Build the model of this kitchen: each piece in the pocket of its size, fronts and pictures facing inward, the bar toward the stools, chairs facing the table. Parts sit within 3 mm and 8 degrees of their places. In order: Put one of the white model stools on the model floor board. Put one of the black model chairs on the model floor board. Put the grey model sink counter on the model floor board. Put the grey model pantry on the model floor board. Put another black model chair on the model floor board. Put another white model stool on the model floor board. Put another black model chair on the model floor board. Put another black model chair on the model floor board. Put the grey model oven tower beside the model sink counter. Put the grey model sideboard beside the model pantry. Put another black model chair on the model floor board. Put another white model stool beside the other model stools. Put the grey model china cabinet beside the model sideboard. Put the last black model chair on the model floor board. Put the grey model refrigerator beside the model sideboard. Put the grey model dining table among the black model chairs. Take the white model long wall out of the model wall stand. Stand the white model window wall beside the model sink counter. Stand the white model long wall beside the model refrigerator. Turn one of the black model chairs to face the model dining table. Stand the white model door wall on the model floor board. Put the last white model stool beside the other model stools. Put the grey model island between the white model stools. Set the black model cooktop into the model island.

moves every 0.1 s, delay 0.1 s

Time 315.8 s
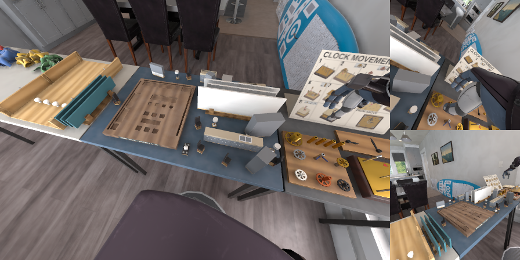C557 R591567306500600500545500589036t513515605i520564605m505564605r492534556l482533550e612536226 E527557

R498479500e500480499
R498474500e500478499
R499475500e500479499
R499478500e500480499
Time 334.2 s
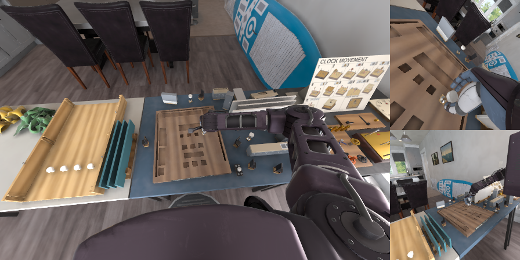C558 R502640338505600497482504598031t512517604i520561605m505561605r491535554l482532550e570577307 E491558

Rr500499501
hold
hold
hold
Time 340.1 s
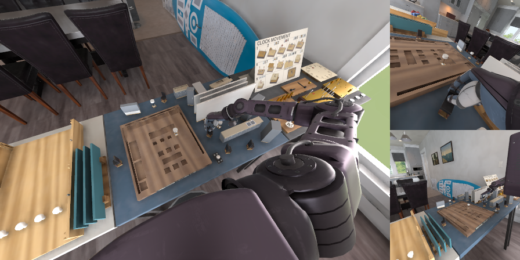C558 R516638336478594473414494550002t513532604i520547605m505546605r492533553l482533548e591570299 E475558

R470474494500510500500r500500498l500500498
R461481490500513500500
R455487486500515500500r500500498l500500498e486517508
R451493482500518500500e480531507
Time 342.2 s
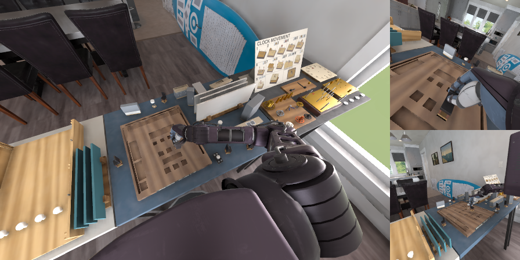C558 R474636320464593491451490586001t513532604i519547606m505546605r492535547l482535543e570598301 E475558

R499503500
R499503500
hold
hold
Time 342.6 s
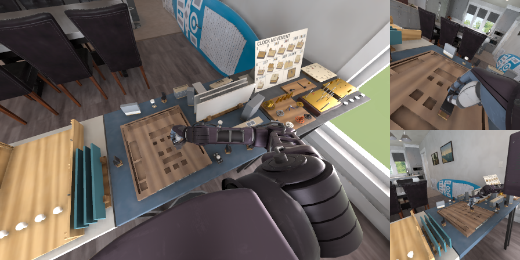C558 R474637320464593491451490586001t513532604i519547606m505546605r492535547l482535543e570598300 E475558

hold
R500502499t500506498i500497499m500497498
R500504499t500501500i500499500m500499500
Rt500498500i500502500m500502500
Rt500496500i500504500m500504500
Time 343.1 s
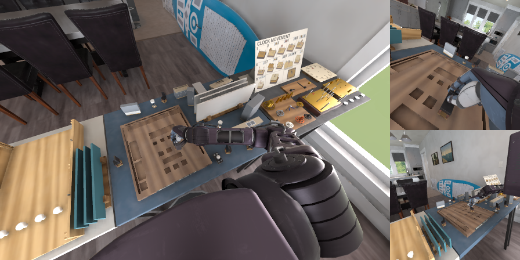C558 R475639320464593491451490586003t513531605i520547606m505546605r492535547l482535543e570599300 E475558

R499500500t500494499i500506499m500507499r500500501l500500501
Rt500495500l501498502
Rt500498500i500503500m500503500r500499505l500499503
Rr500499504l501498504
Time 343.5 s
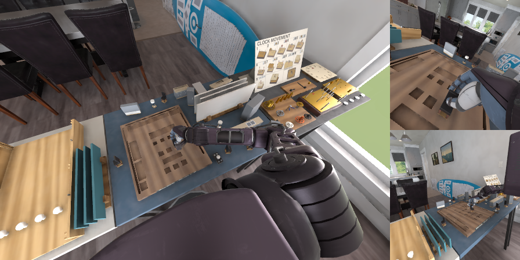C558 R474639320464593491451490587013t513526604i520552605m505552605r492535548l482535544e570599300 E475558

R499493499t500488500i500511500m500512500l500499505
R499481499t500482500i500517500m501518500r500500502
R500474500
R499473499r500500502e501488511
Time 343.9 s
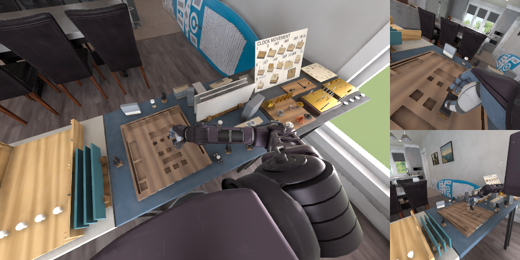C558 R474635320464593491451490587033t513517605i520562606m505562605r492534552l482533549e570598301 E475558

R499479499
R499490500r500500502
R499497500
hold
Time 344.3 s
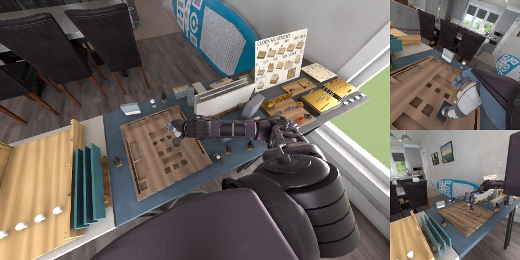C558 R474627320464593491451490587050t512508604i520570606m506571605r492534554l482533550e570594304 E475558

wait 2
R501500501
R503500503e503502496
R506499507500501499500e504506492
R509500510500501498500e505507490
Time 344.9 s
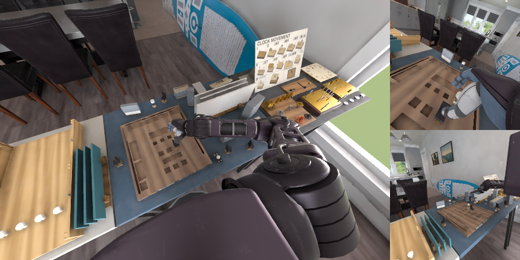C558 R475627321464593491451490587050t512508604i520570606m506571605r492534555l482533550e570594303 E475558

R513500513501501498500e507507487
R518501515501502497500e509508484
R523502517500502496500e510509482
R529503519500502496500e511509479
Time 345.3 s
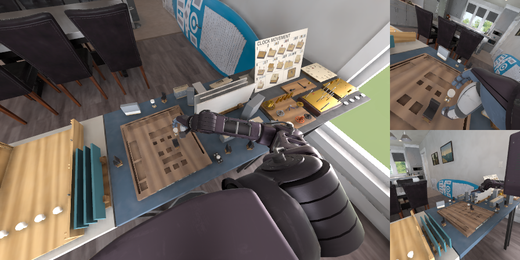C558 R481627326467594492452491587050t513508604i520570606m506571605r492534555l482533550e573597298 E475558

R535504520501503495500e513508477
R541504519501503494500e515506475
R547504518501503494500e515505474
R553504516501503493500e517503472
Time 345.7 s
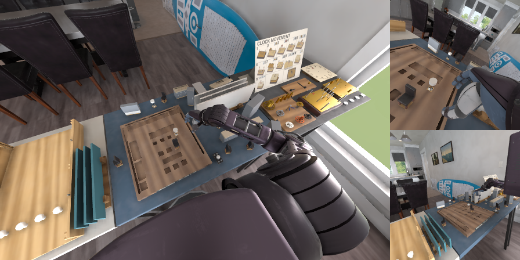C558 R496628335473596493455494589050t513508604i520570606m506571605r492534555l482533550e578601289 E475558

R557503513501502493500e517500472
R559501511501502493500e516498472
R560500508501502492500e516497473
R559498504501502492500e515495474
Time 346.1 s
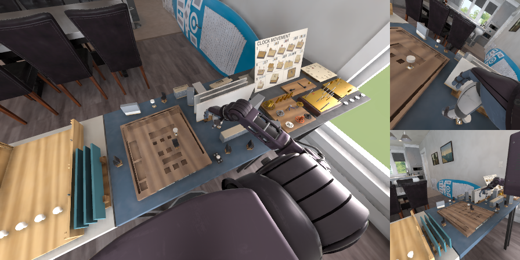C558 R520629341482598495457497590050t513508604i520570606m506571605r492534555l482533550e586601277 E475558

R556496501502501492500e514493476
R552494499502500493500e513492478
R546493498502500493500e511492481
R538493497502500494500e509492485
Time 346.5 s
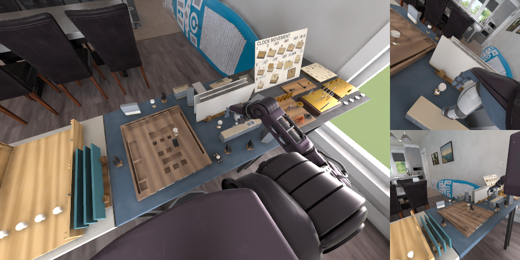C558 R545628342492600497458499591050t513508604i520570606m506571605r492534555l482533550e592598266 E475558

R530493497501500495500e508493488
R522494498501500496500
R513496499501500497500
hold
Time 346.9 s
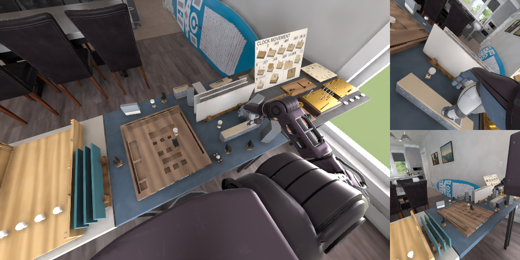C558 R559625341498600500458500591050t513508604i520570606m506571605r492534555l482533550e595595261 E475558

R500499500
hold
R499500500
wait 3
R498500500
hold
hold
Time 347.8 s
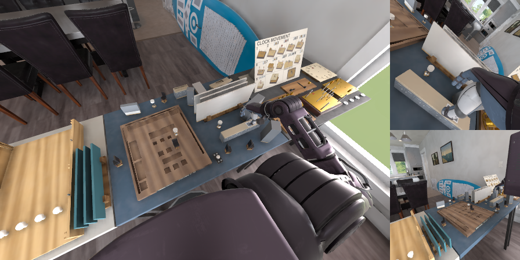C558 R561625341500600500458500591050t513508604i520570606m506571605r492534555l482533550e595595260 E475558

R499512501
R499526501
R499535500500500499500
R499538499
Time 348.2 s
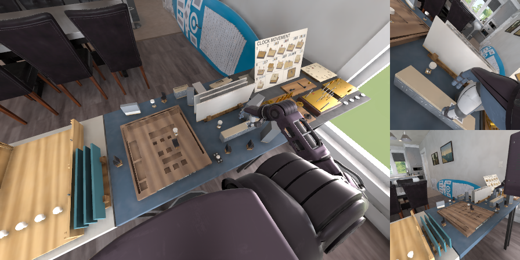C558 R561632341500600500458500591050t513508604i520570606m506571605r492534555l482533550e594597259 E475558

R499531500
R499521500
R499510500
hold
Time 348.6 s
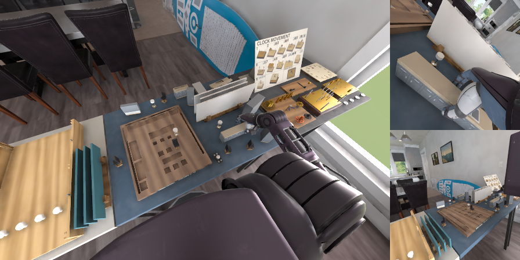C558 R561644341500600500458500591050t513508604i520570606m506571605r492534555l482533550e591601257 E475558

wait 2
Rt500512500i500489500m500488500
hold
Rt500502500i500498500m500498500
Rt501508499i500499499m499499499r500500499
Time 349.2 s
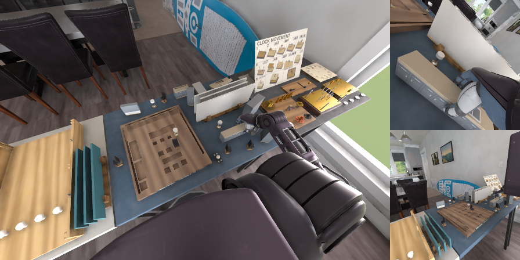C558 R561644341500600500458500591036t512515605i520563606m506563605r492534555l482533550e591601257 E475558

Rt502519495i499493498m499493497r500500497l500501498
R499500500t503530491i499487497m499487496l501500498
Ri499487497m500487496l501500498
Rt502528491i499484496m500484495r500500498l501501498
